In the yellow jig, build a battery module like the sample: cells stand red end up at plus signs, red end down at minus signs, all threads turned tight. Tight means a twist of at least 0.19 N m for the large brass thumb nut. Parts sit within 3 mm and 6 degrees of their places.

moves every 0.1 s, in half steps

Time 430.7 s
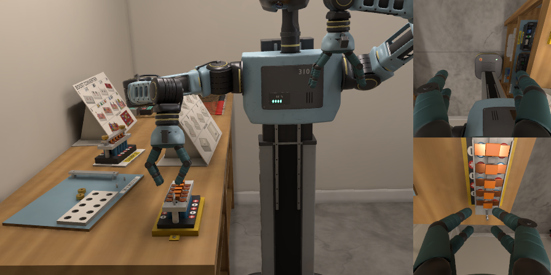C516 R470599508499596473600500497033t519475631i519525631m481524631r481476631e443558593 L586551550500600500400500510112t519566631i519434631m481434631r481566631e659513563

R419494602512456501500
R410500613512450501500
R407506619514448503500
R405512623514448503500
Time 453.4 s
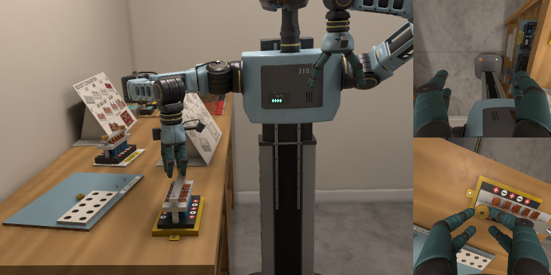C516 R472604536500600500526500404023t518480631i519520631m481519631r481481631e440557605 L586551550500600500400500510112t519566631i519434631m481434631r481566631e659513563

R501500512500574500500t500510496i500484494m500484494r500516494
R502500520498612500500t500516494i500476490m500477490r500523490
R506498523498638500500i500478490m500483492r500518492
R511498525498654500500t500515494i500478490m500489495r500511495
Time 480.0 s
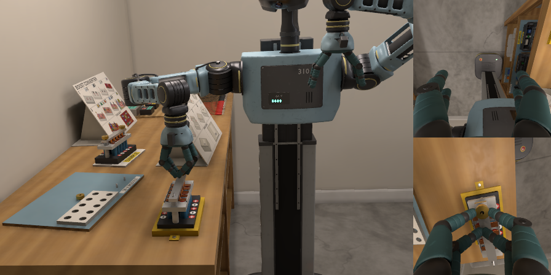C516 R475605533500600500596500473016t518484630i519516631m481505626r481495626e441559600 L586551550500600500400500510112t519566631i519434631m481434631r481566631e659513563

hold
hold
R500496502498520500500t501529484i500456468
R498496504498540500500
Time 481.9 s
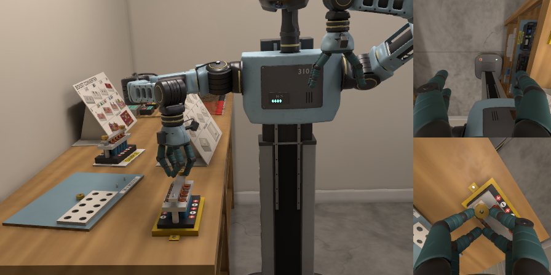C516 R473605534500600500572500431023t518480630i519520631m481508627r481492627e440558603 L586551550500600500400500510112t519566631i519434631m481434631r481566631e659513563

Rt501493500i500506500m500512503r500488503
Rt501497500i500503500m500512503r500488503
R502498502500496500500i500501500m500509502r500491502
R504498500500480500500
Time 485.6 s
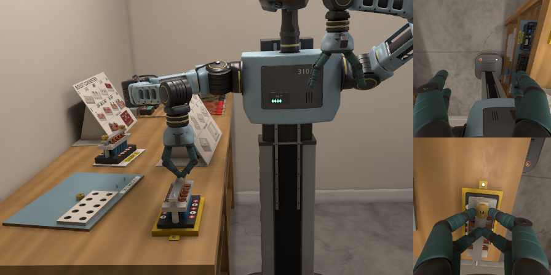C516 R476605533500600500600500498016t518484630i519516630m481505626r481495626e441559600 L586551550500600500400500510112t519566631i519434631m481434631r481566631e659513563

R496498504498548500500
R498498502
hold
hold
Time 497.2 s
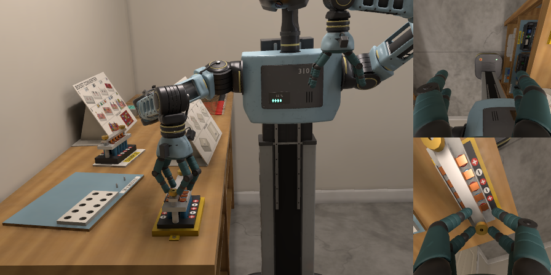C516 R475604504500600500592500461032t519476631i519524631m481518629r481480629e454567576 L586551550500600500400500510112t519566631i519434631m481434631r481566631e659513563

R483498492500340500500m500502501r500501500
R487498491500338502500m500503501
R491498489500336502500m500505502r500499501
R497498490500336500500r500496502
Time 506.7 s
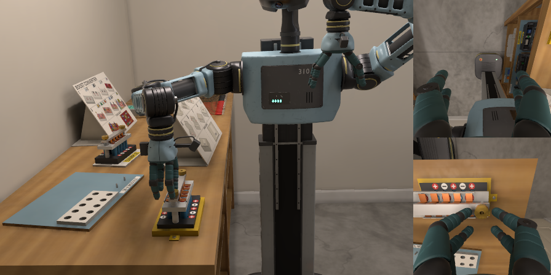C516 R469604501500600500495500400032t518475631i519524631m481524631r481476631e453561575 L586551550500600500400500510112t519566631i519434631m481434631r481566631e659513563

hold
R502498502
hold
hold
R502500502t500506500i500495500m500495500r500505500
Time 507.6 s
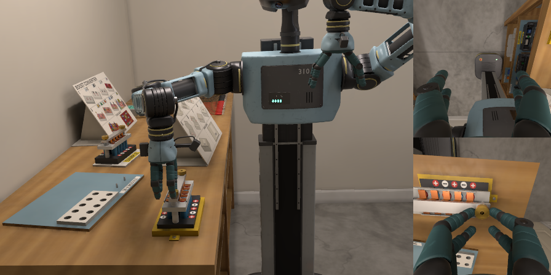C516 R469604501500600500497500400021t518481631i519519631m481519631r481481631e454561575 L586551550500600500400500510112t519566631i519434631m481434631r481566631e659513563

R505500513500574500500t500511496i500485494m500485495r500515495
R508498519500612502500t500516493i500477489m500478490r500522490
R512498521500638502500i500477490
R516498522500654500500t500515494i500478491m500490495r500510495
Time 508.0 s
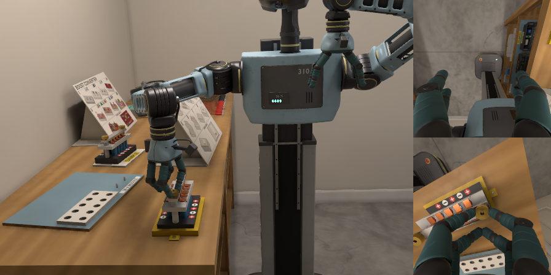C516 R470605503500600500442500419017t518483630i519517630m481506626r481494626e452561577 L586551550500600500400500510112t519566631i519434631m481434631r481566631e659513563

R520498518500660500500t500513495i500480492m500493497r500507497
R525498515500664500500t500513496i500481493m500494498r500506498
R527498509500664500500t500512496i500482493m500495498r500505498
R528498503500664500500t500511497i500483494m500496499r500504499
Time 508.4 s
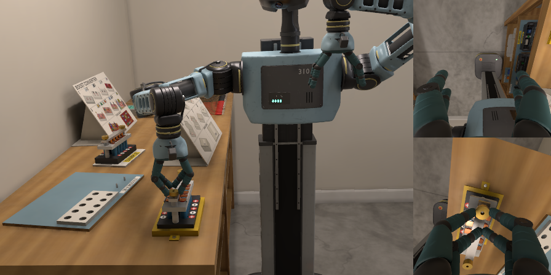C516 R473605505500600500400500494017t518484630i519518631m481506627r481494627e452563578 L586551550500600500400500510112t519566631i519434631m481434631r481566631e659513563

R526498497500664500500t500509497i500485495m500498500r500502500
R525498493500664500500t500508497i500487495m500500501r500500501
R521498488500664500500t500506498i500490497m500502501r500498501e514500481
R518498484500664500500t501504499i500492498m500504501r500496501
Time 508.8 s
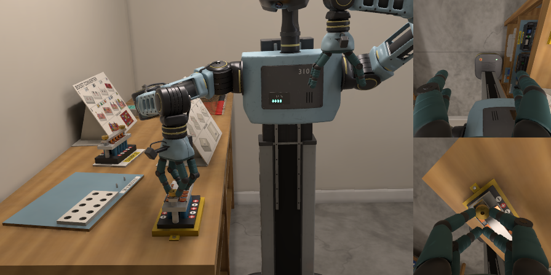C516 R477605503500600500433500574018t518483631i519518631m481508628r481492628e454564576 L586551550500600500400500510112t519566631i519434631m481434631r481566631e659513563

R514498479500664500500t501503499i500494498m500505501r500494501
R508498479500664500500i500495499m500506502r500494502
R504498478500664500500t500503499
R496500477500662502500t500505499i500491498m500499500r500501500
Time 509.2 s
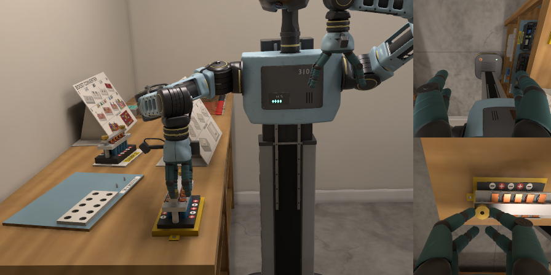C516 R478605500500600500517500599019t519483631i519518631m481513630r481487630e456564572 L586551550500600500400500510112t519566631i519434631m481434631r481566631e659513563

R492498479500662502500t500507498i500489496m500495498r500505498
R488498483500664502500i500489496
R483500486498664500500i500490497m500498499r500502499
R479498490498664500500t500505498i500492497m500501500r500499500
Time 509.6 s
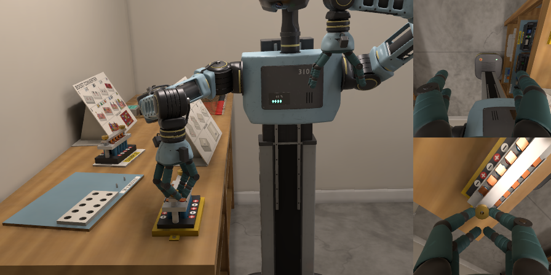C516 R475605496500600500587500549018t519483631i519518631m481509628r481491628e459565570 L586551550500600500400500510112t519566631i519434631m481434631r481566631e659513563

R478498496498664500500t500505499i500494498m500503501r500497501
R478498502500664500500t500504499m500503501
R477498506500664500500t500505499i500493498m500502501
R479500512500662500500
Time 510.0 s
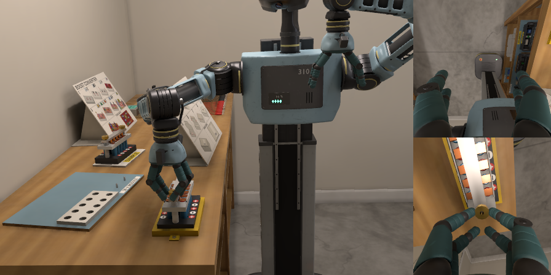C516 R472605496500600500592500462019t519482631i519518631m481512629r481488629e459566570 L586551550500600500400500510112t519566631i519434631m481434631r481566631e659513563

R482500516500654500500
R489498513500614500500
R495498510500566500500
Rt500504498i500494498
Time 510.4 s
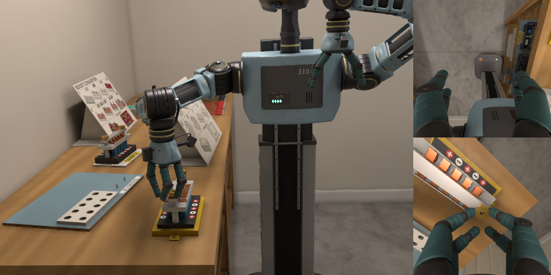C516 R469605498500600500555500417019t519482631i519518631m481512629r481488629e457567572 L586551550500600500400500510112t519566631i519434631m481434631r481566631e659513563

Ri500495498m500501500r500499500
Rt500504499r500498501
Rt500506498i500492497m500498499r500502499
Rt500510497i500487496m500493498r500507498
Rt500505499i500493498m500497499r500504499
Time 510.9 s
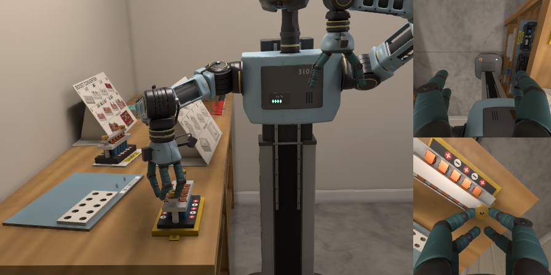C516 R469605498500600500554500416018t519483631i519517631m481509628r481491628e457567572 L586551550500600500400500510112t519566631i519434631m481434631r481566631e659513563

Rt500499500i500501500m500502501r500498501
R504496498500480500500t500497500i500503500m500506501r500494501
R507496495500446500500t500495500i500505500m500508501r500492501
R513498491500406500500t500494500i500505500m500510501r500491501
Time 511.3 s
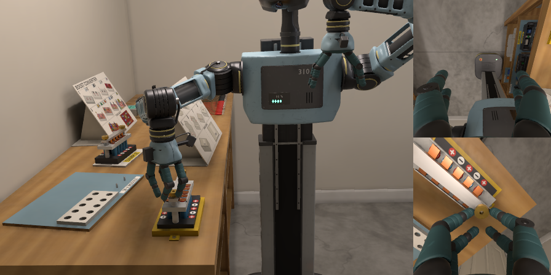C516 R470604497500600500566500425026t519478631i519521631m481515629r481485629e458567571 L586551550500600500400500510112t519566631i519434631m481434631r481566631e659513563

R517498490500374500500t500496500m500509501r500491501
R523498492500354500500r500493502
R526498497500344500500m500504501r500495501
R528498501500338500500m500503501r500497501
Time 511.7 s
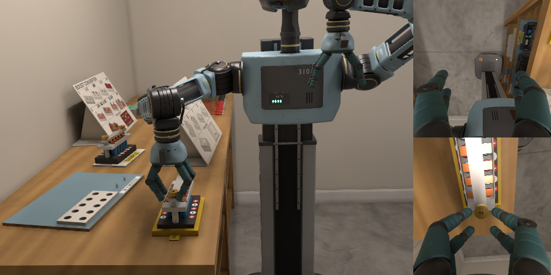C516 R473604496500600500600500494032t519475631i519524631m481522630r481478631e459565570 L586551550500600500400500510112t519566631i519434631m481434631r481566631e659513563

R525498507500336500500
R525498513500336500500
R522498518498338500500
R518498522498338500500
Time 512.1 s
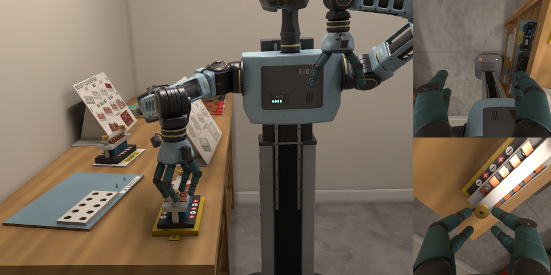C516 R477604497500600500567500574032t519475631i519524631m481524631r481477631e458564570 L586551550500600500400500510112t519566631i519434631m481434631r481566631e659513563

R514498524500336500500
R507498527500336500500
R503500526500336500500
R497500528500338500500
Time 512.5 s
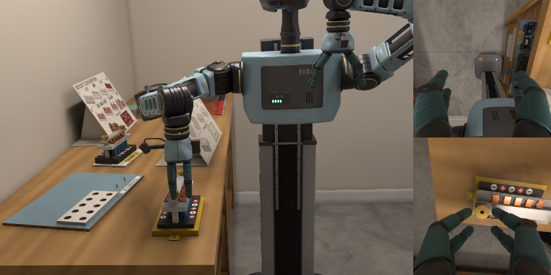C516 R478604501500600500484500599032t519475631i519524631m481524631r481477631e456564573 L586551550500600500400500510112t519566631i519434631m481434631r481566631e659513563

R491500525500338500500
R486498523500338500500
R482498520500336500500
R478498514500336500500
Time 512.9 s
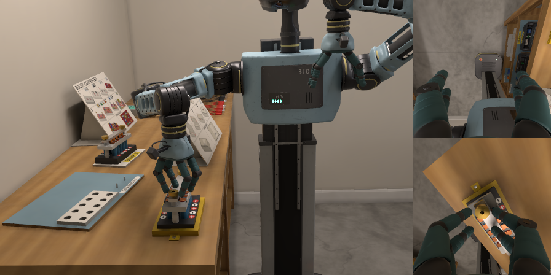C516 R476604504500600500413500549032t519475631i519524631m481524631r481477631e453563576 L586551550500600500400500510112t519566631i519434631m481434631r481566631e659513563

R477498510500336500500
R476498503500336500500
R476498497500336500500
R479498492500336500500
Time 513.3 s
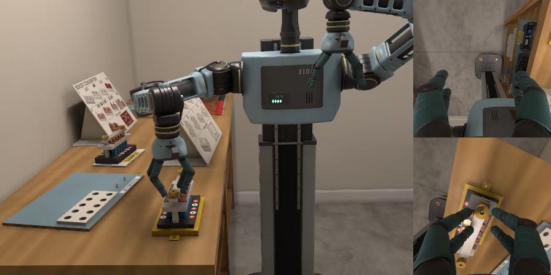C516 R472604505500600500407500462032t519475631i519524631m481524631r481477631e452562578 L586551550500600500400500510112t519566631i519434631m481434631r481566631e659513563

R481498488500338500500
R486498484500338500500
R490498481498336500500
R494498481498362500500
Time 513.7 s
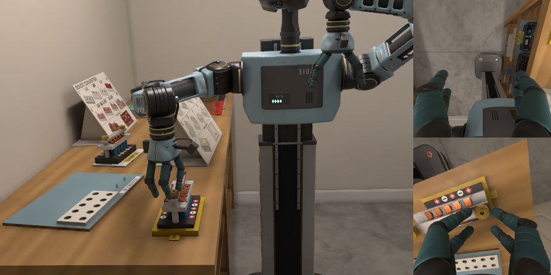C516 R469604502500600500471500404032t519475631i519524631m481524631r481477631e453561576 L586551550500600500400500510112t519566631i519434631m481434631r481566631e659513563

R497498488498410502500
hold
hold
R502498502500496500500
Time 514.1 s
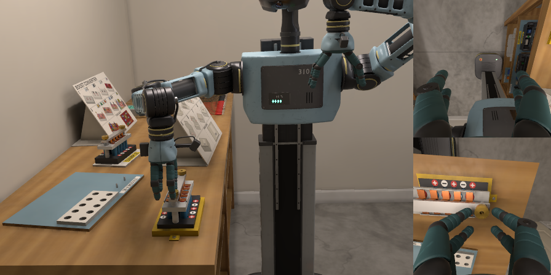C516 R469604500500600500499500400032t519475631i519524631m481524631r481477631e453561575 L586551550500600500400500510112t519566631i519434631m481434631r481566631e659513563

hold
hold
R502500502t500505500i500495500m500496500r500505500
hold
Rt500505500i500495500m500496500
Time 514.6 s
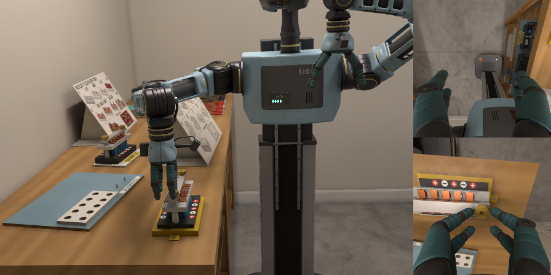C516 R469604500500600500499500400026t519479631i519521631m481521631r481480631e454561575 L586551550500600500400500510112t519566631i519434631m481434631r481566631e659513563

R502500504500506500500t500504500i500496500m500496500r500504500
R501500508500536500500t500502499i500497499r500503499
R504500515500574500500t500507497i500489496m500490496r500511496
R508498519500612500500t500513495i500481492m500482493r500518493
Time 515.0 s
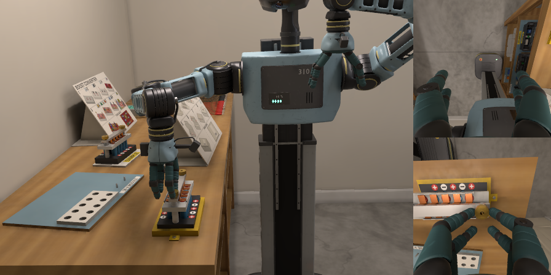C516 R469605501500600500484500401019t518482631i519518631m481517630r481485630e453561576 L586551550500600500400500510112t519566631i519434631m481434631r481566631e659513563

R512498521500638500500t500515494i500477490m500479491r500521491
R516498522500654500500m500486493r500514493
R520498518500660500500m500491496r500509496
R525496515500664500500t500513496i500480492m500493497r500507497
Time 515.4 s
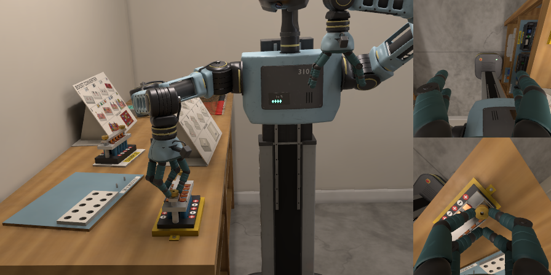C516 R471605504500600500419500442017t518483630i519517630m481506626r481495626e452562578 L586551550500600500400500510112t519566631i519434631m481434631r481566631e659513563

R527496509500664500500t500512497i500481493m500494498r500506498
R528498503500664500500t500511496i500482493m500495498r500505498
R526498499500664500500t500509497i500484494m500497499r500503499
R525498493500664500500t500507498i500488496m500501500r500499500e512498485
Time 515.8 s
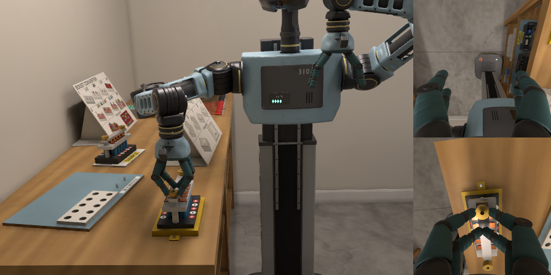C516 R475605505500600500404500527017t518484631i519517631m481507627r481494627e452563577 L586551550500600500400500510112t519566631i519434631m481434631r481566631e659513563

R523498488500664500500t500505498i500491497m500503501r500497501e514498483
R520498484500664500500t500504499i500493498m500505502r500495502e518502478
R514498479498664500500t500503499i500494498m500505502r500495502
R508498479498664500500
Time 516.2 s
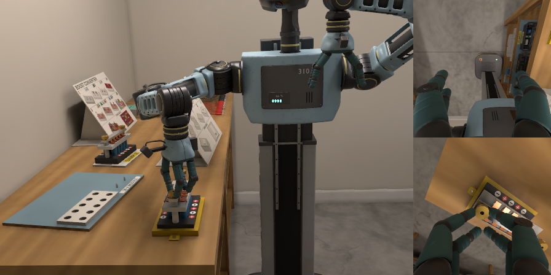C516 R478605502500600500462500592019t518483631i519518631m481511629r481490629e455563574 L586551550500600500400500510112t519566631i519434631m481434631r481566631e659513563

R505498476500662500500
R498498478500662500500t501504499i500492498m500499500r500501500
R494498479500662500500t501506498i500490497m500497499r500503499
R488498483500664500500
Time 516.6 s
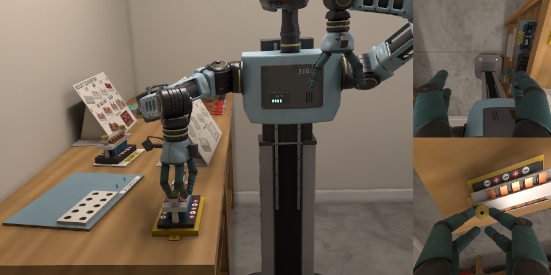C516 R477605498500600500548500588019t519483631i519518631m481512629r481490629e458564571 L586551550500600500400500510112t519566631i519434631m481434631r481566631e659513563

R484498484500664500500t500506498
R479498490500664500500t500505498i500492497m500500499r500500499
R478498496500664502500m500501500r500499500
R476498501500664502500t500504499i500493498m500502501r500498501
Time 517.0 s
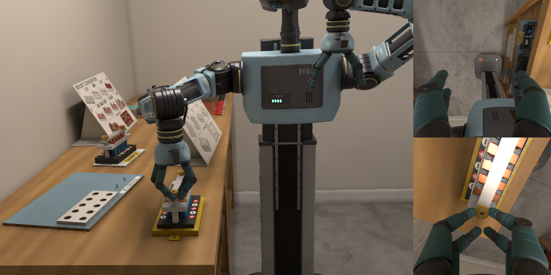C516 R474605496500600500599500517019t519482631i519517631m481510628r481491628e459565570 L586551550500600500400500510112t519566631i519434631m481434631r481566631e659513563

R477498506500664500500t500506498i500490497m500499500r500501500
R479498512500664500500t500509497i500487495m500495498r500505498
R482498516500656500500
R488498515500614500500i500488496m500497499r500503499
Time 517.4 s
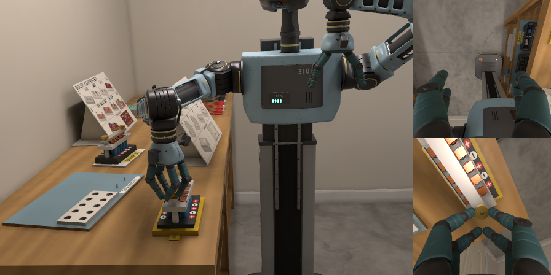C516 R470605497500600500575500434018t519482631i519517631m481508627r481493627e458566571 L586551550500600500400500510112t519566631i519434631m481434631r481566631e659513563

Rt500508498i500489496
Rt500507498i500490496m500501500r500499500
Ri500490497m500501501r500499501
Rt500506498i500492497m500502501r500498501
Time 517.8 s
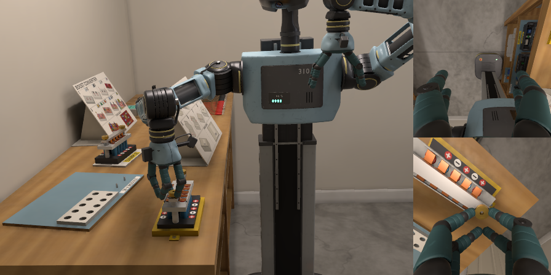C516 R469605498500600500554500416018t519482631i519517631m481509628r481493628e457567572 L586551550500600500400500510112t519566631i519434631m481434631r481566631e659513563

Rt500505499m500503501r500497501
R502496502t500503499i500496499m500501500r500499500
Rt500501500i500499500m500499499r500501499
R504496498500482500500t500498500i500502500m500501500r500499500
R507496495500448500500t500496500i500504500m500503500r500497500
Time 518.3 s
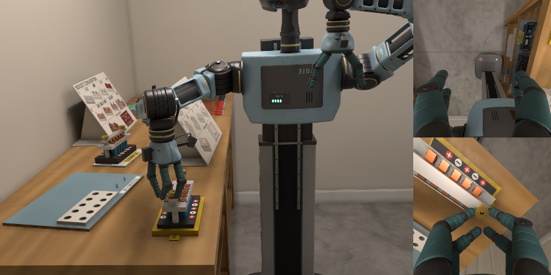C516 R470605498500600500558500418022t519481631i519519631m481510628r481491628e457567572 L586551550500600500400500510112t519566631i519434631m481434631r481566631e659513563

R513496491500406500500t500493499i500506499m500509501r500490501
R517498490500372500500t500495500i500505500m500510502r500488502
R523498492500352502500t500498500i500503500m500509502r500489502
R526498497498344500500m500507502
